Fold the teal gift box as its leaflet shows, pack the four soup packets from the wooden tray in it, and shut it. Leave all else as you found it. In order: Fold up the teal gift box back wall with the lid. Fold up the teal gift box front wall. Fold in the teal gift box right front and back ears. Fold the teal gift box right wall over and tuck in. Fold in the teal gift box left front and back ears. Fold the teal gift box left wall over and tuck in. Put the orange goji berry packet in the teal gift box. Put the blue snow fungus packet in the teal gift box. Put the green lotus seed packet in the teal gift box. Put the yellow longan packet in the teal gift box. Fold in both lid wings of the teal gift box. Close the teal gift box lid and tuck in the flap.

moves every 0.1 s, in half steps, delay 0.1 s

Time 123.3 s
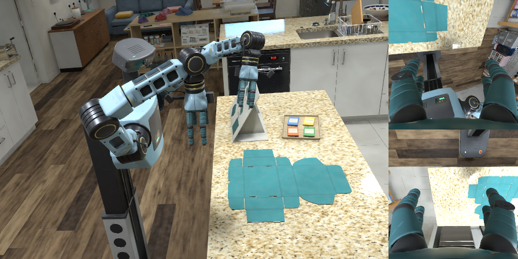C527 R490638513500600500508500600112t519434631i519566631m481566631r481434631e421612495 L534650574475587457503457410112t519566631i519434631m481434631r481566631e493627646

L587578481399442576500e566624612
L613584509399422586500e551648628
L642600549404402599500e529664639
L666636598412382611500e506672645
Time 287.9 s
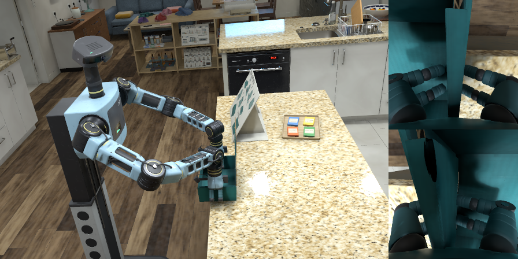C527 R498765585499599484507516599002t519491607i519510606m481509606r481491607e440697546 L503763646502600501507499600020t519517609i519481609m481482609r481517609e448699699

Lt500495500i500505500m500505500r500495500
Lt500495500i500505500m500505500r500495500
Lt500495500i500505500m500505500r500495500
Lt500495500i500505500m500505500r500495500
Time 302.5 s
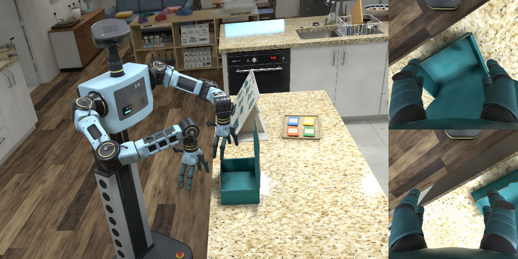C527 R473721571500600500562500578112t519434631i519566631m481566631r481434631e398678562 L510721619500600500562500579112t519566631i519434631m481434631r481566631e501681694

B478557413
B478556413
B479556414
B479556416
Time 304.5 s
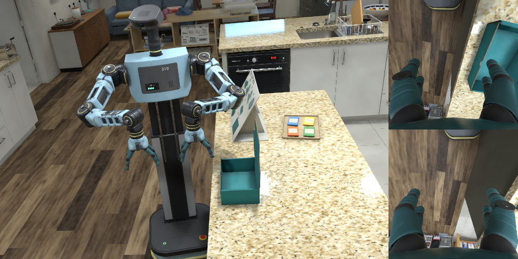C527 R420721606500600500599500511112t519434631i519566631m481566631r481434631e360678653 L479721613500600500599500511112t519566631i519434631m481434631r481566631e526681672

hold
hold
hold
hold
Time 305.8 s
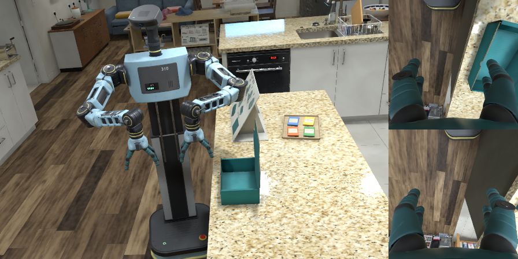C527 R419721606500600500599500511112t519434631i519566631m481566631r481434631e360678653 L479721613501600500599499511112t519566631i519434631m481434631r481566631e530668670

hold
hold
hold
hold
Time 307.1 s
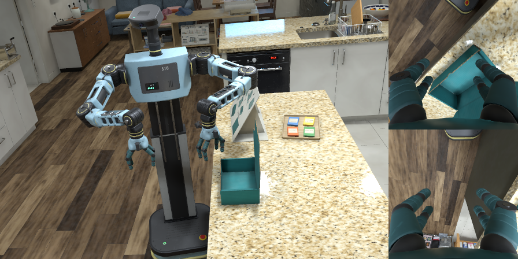C527 R420721606500600500599500511073t519456632i519545631m481545631r481455631e360679653 L500726625500600499567501574075t519544631i519453632m481454631r481545631e549662686

Rt500511500i500489500m500489500r500511500 L588520563503406500500i500500499m500501500r500499500
Rt500511500i500489500m500489500r500511500 L587520571502406499500t500494500i500508500m500509500r500491500
Rt500512500i500488500m500488500r500512500 L584522588502408499500t500499500i500503500m500501500r500499500
Rt500512500i500488500m500488500r500512500 L580520607502410499500t500494500i500509500m500509500r500491500
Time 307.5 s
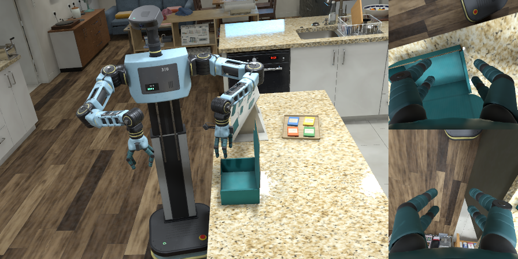C527 R420721606500600500599500511048t519468632i519533632m481533631r481467632e360679653 L514729635500600499520501598069t519541631i519457631m481459631r481541631e558663700

Rt500506500i500494500m500493500r500506500 L579520627502412499500t500502500i500499500m500498500r500503500
Rt500505499i500494499m500494499r500506499 L583516640501412502500
Rt500504499i500495499m500495499r500505499 L593512640500412500500
Rt500509498i500488497m500489497r500512497 L606508634503412500500
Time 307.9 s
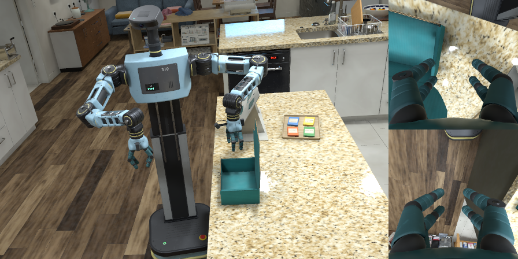C527 R420721606500600500599500511030t519478631i519524631m481524631r481476631e360679653 L528733655500600499471501596068t519542631i519458631m481459632r481541631e564659725

Rt500502499i500497499m500497499r500503499 L620504619503414500500
Rt500498500i500501500m500501500r500500501 L634502601503416500500
Rt500496501i500504501 L647502578502422499500
L657504556502428499500e484486560
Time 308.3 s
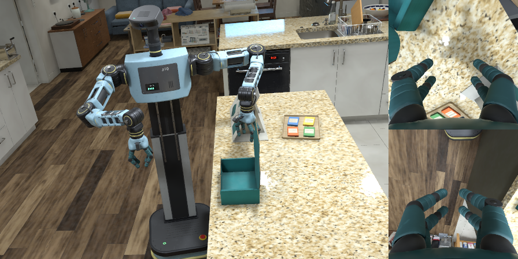C527 R420721607500600500599500511023t519481630i519519630m481519630r481481631e360679653 L548734673499600500429500571069t519542631i519457631m481458631r481543631e561653746

Rm500501501r500499500 L661506541502436499500e490496531
L661508538502444499500e496504515
L647512553500454497500
L631514572500462497500
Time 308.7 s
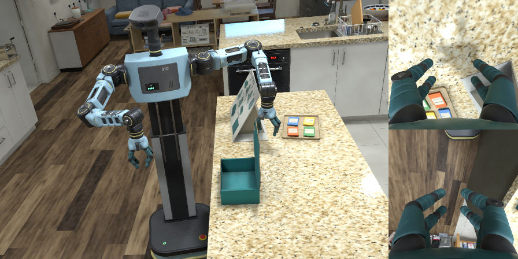C527 R420721606500600500599500511026t519479631i519521631m481521631r481479631e360678653 L574735680499600500409499541069t519542631i519457631m481458631r481543631e560652751

L612518600500472497500
L595520619500480497500
L586520633500486497500
L582522638500488497500e478498545
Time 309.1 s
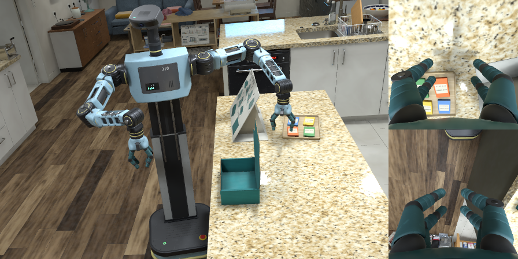C527 R420721606500600500599500511026t519479631i519521631m481521631r481479631e360678653 L593738696499600500403499526069t519542631i519457631m481458631r481543631e557650757

L583522640500488497500
L577522631499488498500
L553516597499490498500
L528508554
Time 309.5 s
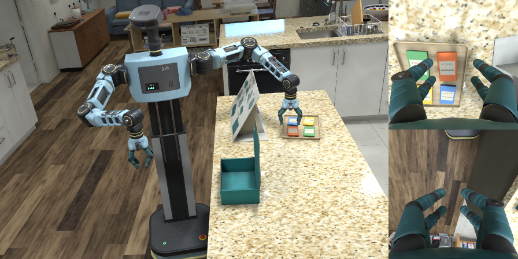C527 R420721606500600500599500511026t519479631i519521631m481521631r481479631e360678653 L606742718499600500402499519069t519542631i519457631m481458631r481543631e555651763

hold
L500498507502500499500
hold
L498498501
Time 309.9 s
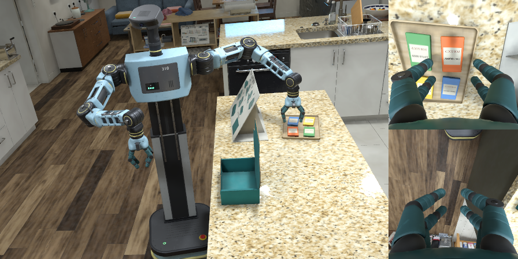C527 R420721606500600500599500511026t519479631i519521631m481521631r481479631e360678653 L608743722500600500402500517069t519542631i519457631m481458631r481543631e554651763

L498498501
L499510498t500499500i500502500m500502500r500498500
L499534496500502500500t500493499i500510499m500510499r500490499
L499554491t500498500i500503500m500503500r500497500
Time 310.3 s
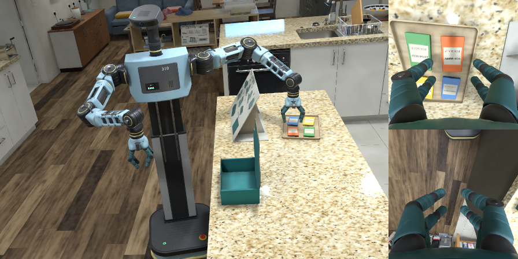C527 R420721607500600500599500511026t519479631i519521631m481521631r481479631e360678653 L608745722500600500402500518066t519541631i519459631m481460631r481541631e555652762

L500562490t500491499i500513499m500513499r500487499
L500558493499502498500t500502500i500498500m500497500r500503500
L499548498i500497500r500503500
L498538501
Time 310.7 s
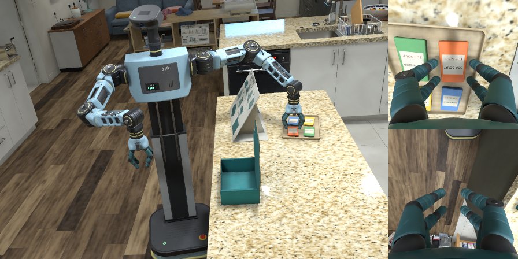C527 R420721606500600500599500511026t519479631i519521631m481521631r481479631e360678653 L609755720500600500402500519059t519538631i519463631m481464631r481537631e558655757

L497532502
L497526502
hold
hold
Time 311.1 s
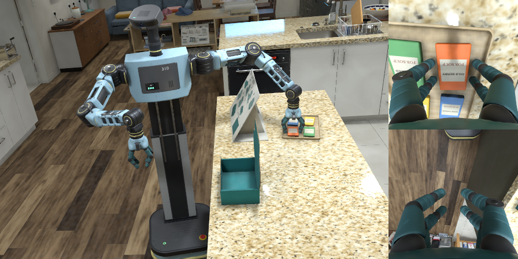C527 R420721606500600500599500511026t519479631i519521631m481521631r481479631e360678653 L609760720500600500402500519064t519540631i519460631m481461631r481539631e559656754

L498500501
Lt500495500i500505500m500505500r500495500
hold
Lt500495500
Lt500495500i500505500m500505500r500495500
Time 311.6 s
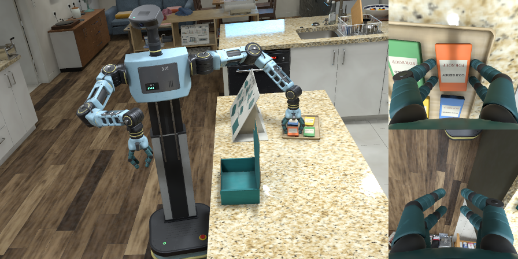C527 R420721606500600500599500511026t519479631i519521631m481521631r481479631e360678653 L609760720500600500402500519057t519536631i519463631m481463631r481537631e559657754

Lt500500501i500501500m500505500r500495500
Lm500501500
Lt500497500i500505500m500505500
Lt500490498i500515498m500514498r500487498
Lt500484496i500524495m500523495r500478495
Lt500483496i500525494m500525494r500476494
Lr500477495
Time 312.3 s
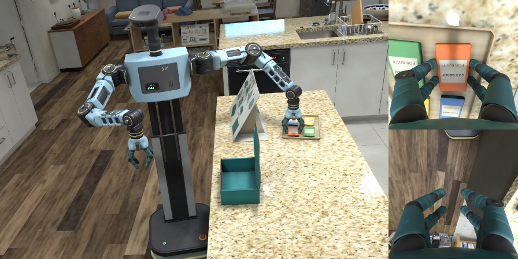C527 R420721606500600500599500511026t519479631i519521631m481521631r481479631e360678653 L609760720500600500402500519051t519533630i519465631m481466631r481533631e559657754

Li500525494m500525494
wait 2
L494472499
L494446495
L482426478500502500500
L469424459500506500500e488482525
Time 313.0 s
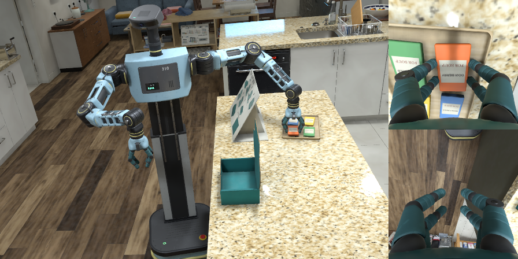C527 R420721606500600500599500511026t519479631i519521631m481521631r481479631e360678653 L609755719500600500402500519051t519533630i519465631m481466631r481533631e558654757

L448432426500508500500
L433442401500510500500
L422448381501512502500
L414452374501514502500
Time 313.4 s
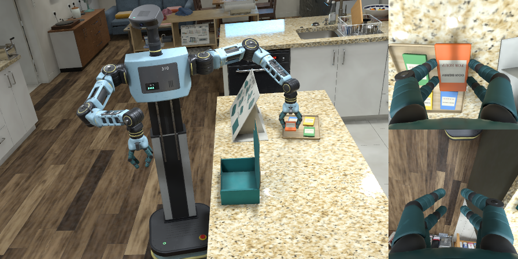C527 R420721607500600500599500511026t519479631i519521631m481521631r481479631e360678653 L601744707501600500403501523051t519533630i519465631m481466631r481533631e557652758

L409456373501516502500
L403458382500518500500
L390464402498524501500e513510466
L375470426498530501500e508508477
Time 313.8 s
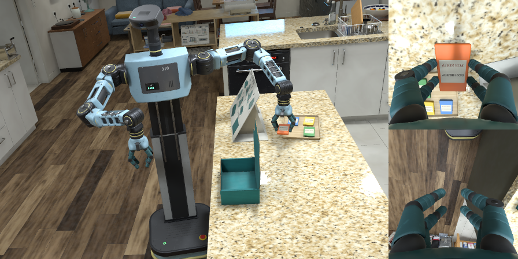C527 R420721606500600500599500511026t519479631i519521631m481521631r481479631e360678653 L586738687500600501405500532051t519533630i519465631m481466631r481533631e560652752

L359478452498540501500e505508489
L347484470498548501500
L344490472500556500500
L345492464501562502500
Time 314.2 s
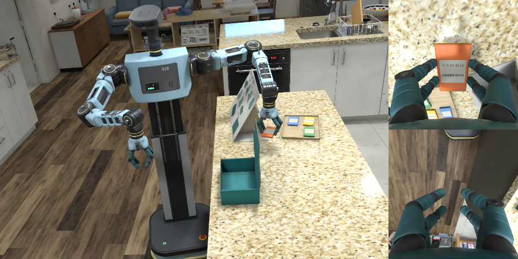C527 R420721606500600500599500511026t519479631i519521631m481521631r481479631e360678653 L564734678501600500415501552051t519533630i519465631m481466631r481533631e560653750

L351496443501568502500
L360496425500574503500
L376500404500574503500
L395500388500570503500
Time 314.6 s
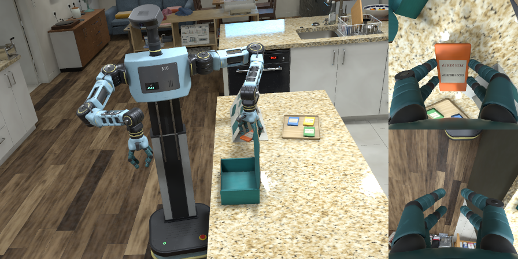C527 R420721606500600500599500511026t519479631i519521631m481521631r481479631e360678653 L540734669501600500441500581051t519533630i519465631m481466631r481533631e564656735

L419500374500560503500
L440500359498550501500
L458500349498542501500
L469500341497538500500e452520355
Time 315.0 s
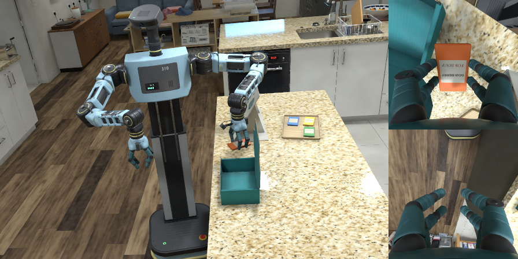C527 R420721606500600500599500511026t519479631i519521631m481521631r481479631e360678653 L528734648500600501471499596051t519533630i519465631m481466631r481533631e561662711

L475502339497536500500e440518362
L478502340497534500500e425510362
L481506345497532500500
L484512352496530498500
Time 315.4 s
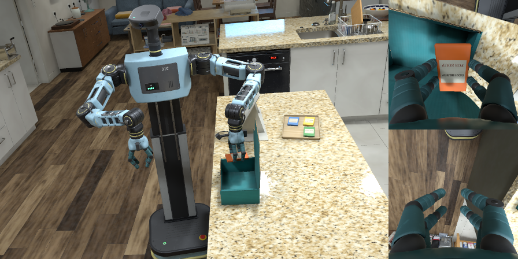C527 R420721606500600500599500511026t519479631i519521631m481521631r481479631e360679653 L524735622499600502491498600051t519533630i519465631m481466631r481533631e550664688

L490532375496524498500
L495552399494518499500
L502576433
L506590459
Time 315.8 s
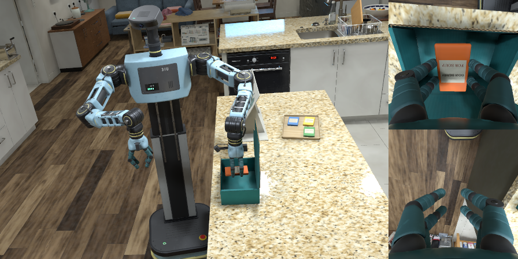C527 R419721606500600500599500511026t519479631i519521631m481521631r481479631e359679653 L522741601499600502505498600051t519533630i519465631m481466631r481533631e534669673

L507592483496502498500
L507582495
L506564501
L505546504
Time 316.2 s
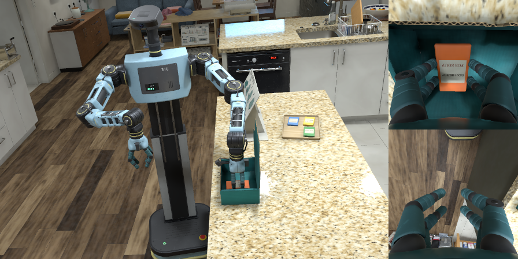C527 R419721606500600500599500511026t519479631i519521631m481521631r481479631e359679653 L522755597499600501506499600051t519533630i519465631m481466631r481533631e525676670

L505528504
hold
hold
hold
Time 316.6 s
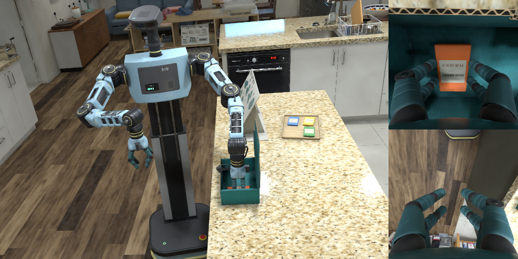C527 R419721606500600500599500511026t519479631i519521631m481521631r481479631e360679653 L522760597500600500506500600051t519533630i519465631m481466631r481533631e523678670

hold
Lt500493499i500513498m500513498r500489498
Lt500499500i500499500m500499500r500499500
Lt500502500i500498500m500498500r500502500
Lt500504500i500496500m500496500r500504500
Lt500509500i500492500m500492500r500509500
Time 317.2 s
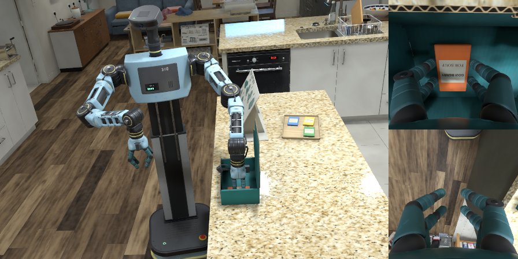C527 R419721606500600500599500511026t519479631i519521631m481521631r481479631e360679653 L523760597500600500506500600057t519536631i519463631m481463631r481536631e523678670

Lt500510500i500491500m500492500r500509500
Lt500506500i500491500m500494500r500506500
Lt500501500i500495500m500498500r500502500
L498480504i500499500
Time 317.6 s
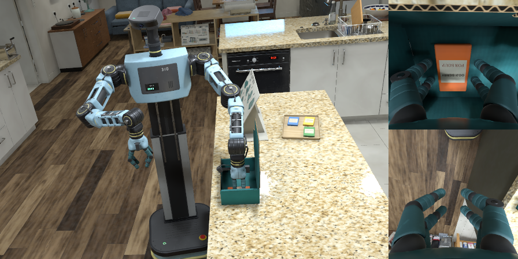C527 R419721606500600500599500511026t519479631i519521631m481521631r481479631e360679653 L523760597500600500506500600074t519544631i519454631m481456631r481543631e523678670

L496450505i500503500m500501500
L495418506e539456507
L494396512
L495394528500496500500
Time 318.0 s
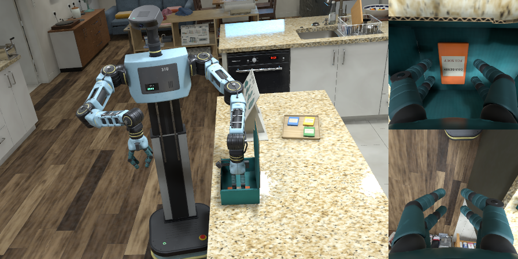C527 R419721606500600500599500511026t519479631i519521631m481521631r481479631e359678653 L522750597500600499506501600070t519543631i519456631m481457631r481543631e530673671

L499404554501490502500
L504426590501484502500
L510450625501478502500
L515470653503474500500
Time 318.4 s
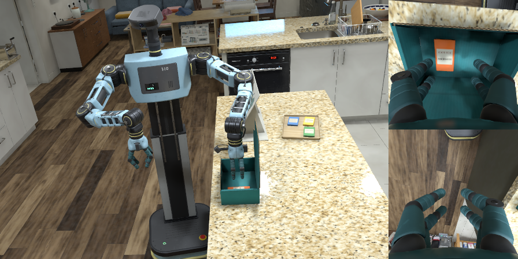C527 R419721606500600500599500511026t519479631i519521631m481521631r481479631e359678653 L523737608500600499499501600070t519543631i519457631m481457631r481543631e545666682

L517482671503470500500e592474624
L519488680504468502500
L517492681504468502500
L523494679504464502500
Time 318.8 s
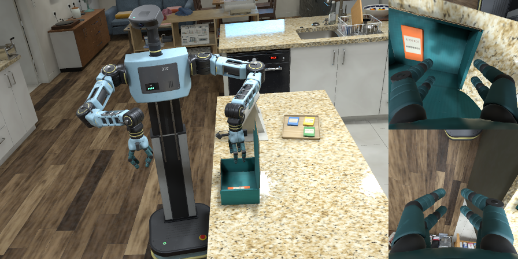C527 R420721606500600500599500511026t519479631i519521631m481521631r481479631e360678653 L526734636501600498482502598070t519543631i519457631m481457631r481543631e559662704

L534494671504460502500
L555494659504450502500
L580496646504442502500
L606498626503434500500
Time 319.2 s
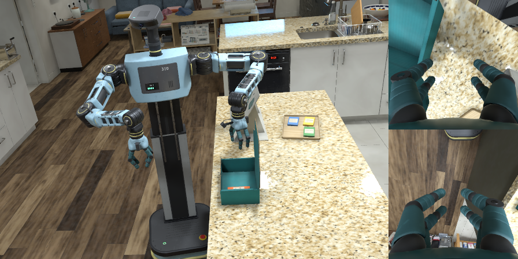C527 R420721606500600500599500511026t519479631i519521631m481521631r481479631e360678653 L534734662500600499458501591070t519543631i519457631m481457631r481543631e564657730

L627500609503430500500
L643502586503430500500e478478601
L656504562503432500500
L660504544502440499500
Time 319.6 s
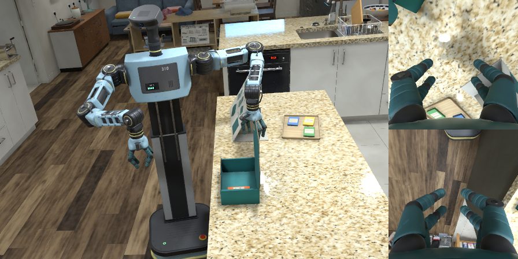C527 R420721607500600500599500511026t519479631i519521631m481521631r481479631e360679653 L556734677499600499427500568070t519543631i519457631m481457631r481543631e561653749

L660506540502448499500
L648508550500458497500
L628510574500466497500e489498530
L606510602500476497500
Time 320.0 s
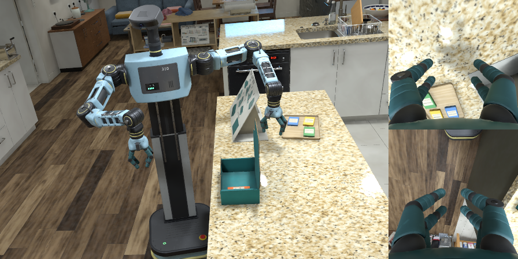C527 R420721606500600500599500511026t519479631i519521631m481521631r481479631e360679653 L581736684499600500411499546070t519543631i519457631m481457631r481543631e559652752

L587512625500484497500
L576512640500490497500
L570514646500492497500
L569514647500492500500e467498555
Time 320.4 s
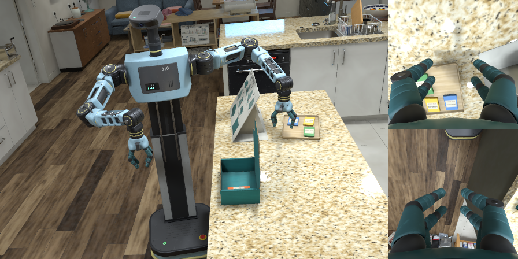C527 R420721607500600500599500511026t519479631i519521631m481521631r481479631e360678653 L595738705500600500408500539070t519543631i519457631m481457631r481543631e555650762

L569514647500492500500
L569514647500492500500
L567514648500492497500
L567514648500492497500
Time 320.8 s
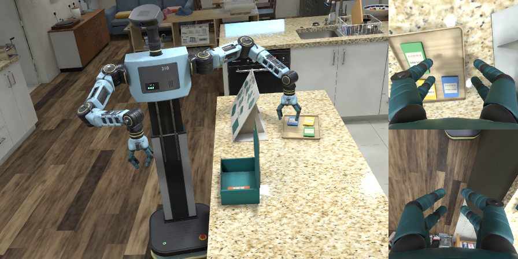C527 R420721606500600500599500511026t519479631i519521631m481521631r481479631e360678653 L606741729499600499406499535070t519543631i519457631m481457631r481543631e551651769

L567514648502492499500
L554510623502494499500
L532506577
hold
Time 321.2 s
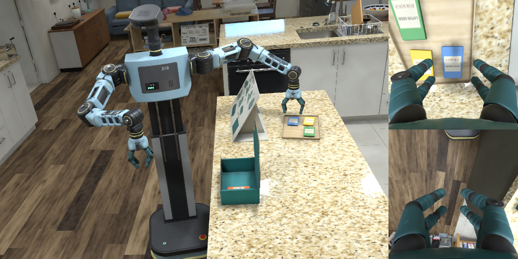C527 R420721607500600500599500511026t519479631i519521631m481521631r481479631e360678653 L616743749499600499405499532070t519543631i519457631m481457631r481543631e550654770

L502500510
hold
hold
L498522501t500498500i500501500m500501500r500498500
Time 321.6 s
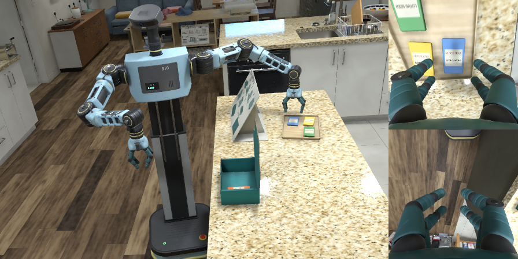C527 R420721606500600500599500511026t519479631i519521631m481521631r481479631e360678653 L616743750500600500405500532070t519543631i519457631m481457631r481543631e550655770

L497546500t500495500i500507500m500507500r500492500
L497562500500498500500t500499500i500501500m500501500r500499500
L497562500i500501500m500501500r500499500
L497552500t500501500r500502500
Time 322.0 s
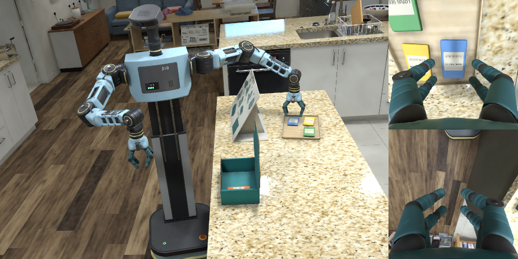C527 R420721606500600500599500511026t519479631i519521631m481521631r481479631e360678653 L616751750499600500405499531065t519541631i519460631m481460631r481540631e552659767

L497542502
L497534502
L497530502
L498520501
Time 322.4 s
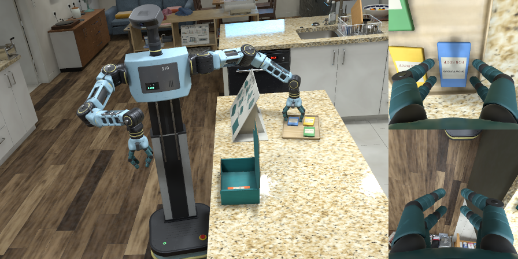C527 R420721606500600500599500511026t519479631i519521631m481521631r481479631e360678653 L616758750500600500405500531066t519541631i519459631m481459631r481541631e553662765

L498510501
hold
Lt500494500i500505500m500505500r500495500
hold
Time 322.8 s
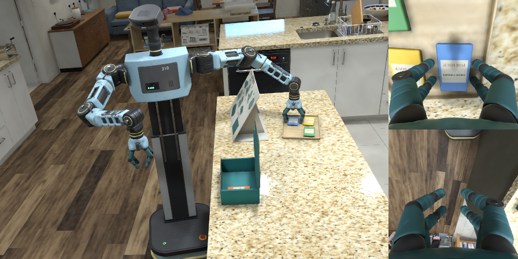C527 R420721606500600500599500511026t519479631i519521631m481521631r481479631e360678653 L616760750500600500405500531064t519540631i519460631m481460631r481540631e553663764

Lr500495500
Lt500495500i500505500m500505500r500495500
Lt500495500i500505500m500505500r500495500
Lt500500501i500501500m500501500r500499500
Lt500495500i500510499m500510499r500491499
Lt500489498i500519497m500519497r500482497
Lt500483496i500525494m500525494r500475494
hold
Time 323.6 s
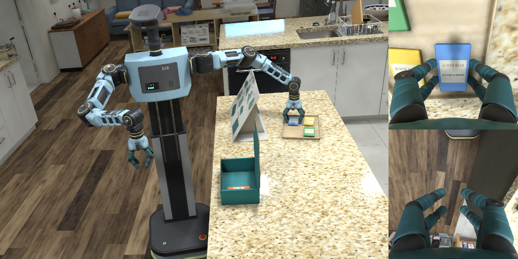C527 R420721606500600500599500511026t519479631i519521631m481521631r481479631e360678653 L616760750500600500405500531053t519534631i519465631m481465631r481534631e553663764

Lt500485497
Lt500486497m500524494
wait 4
L496498501
hold
hold
L496498501
hold
hold
hold
L497472500
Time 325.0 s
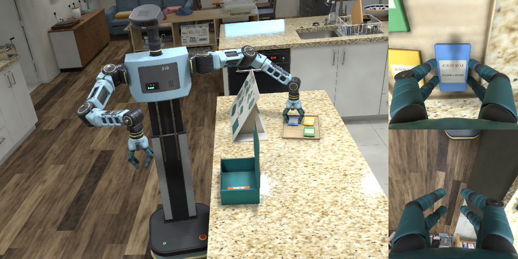C527 R420721606500600500599500511026t519479631i519521631m481521631r481479631e360678653 L616760750500600500405500531051t519533631i519465631m481466631r481533631e553663764

L494446495
L486430476500502500500
L472430453500504500500
L458442419500506500500
